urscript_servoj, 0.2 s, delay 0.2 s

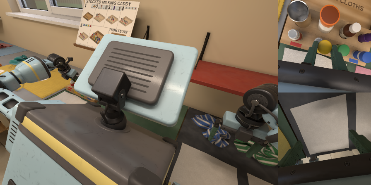R joints 158 71 -90 124 -62 109 -122, 373 -328 204, 0 0 -100, 0 -100 0, 110. L joints 94 102 -51 103 -87 69 10, 458 601 120, 47 4 -88, 9 -100 0, 31. Torso joints 285. Base. Camera -35 -173 607, 72 39 -57, 50 -86 5
servoj([2.7576, 1.2320, -1.5681, 2.1626, -1.0835, 1.9071, -2.1265]) # right
rq_move(0) # right
servoj([1.6349, 1.7761, -0.8835, 1.7976, -1.5129, 1.2125, 0.1699]) # left
rq_move(183) # left
set_torso([0.285])
set_base([0.000, 0.000, 0.0000])

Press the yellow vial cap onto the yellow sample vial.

servoj([1.6165, 1.7596, -0.9068, 1.7397, -1.5136, 1.1743, 0.1227]) # left
rq_move(254) # left
